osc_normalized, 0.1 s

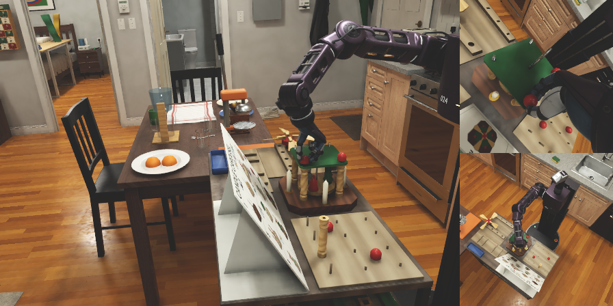R 518 -24 165, 26 6 -96, -94 -19 -27, 19, tips 13 23 105, 20 56 105, 5 54 105, -9 35 48, -18 35 44. Base. Camera 800 914 617, -6 -91 -40, -99 9 -5

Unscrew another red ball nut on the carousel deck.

[0.000, 0.000, 0.000, 0.002, -0.005, 0.053, 0.89, 0.000, 0.000, 0.000, 0.000, 0.000, 0.000, 0.000, 0.000, 0.000, 0.000, 0.000, 0.000, 0.000, 0.000, 0.000, 0.000, 0.000, 0.000]
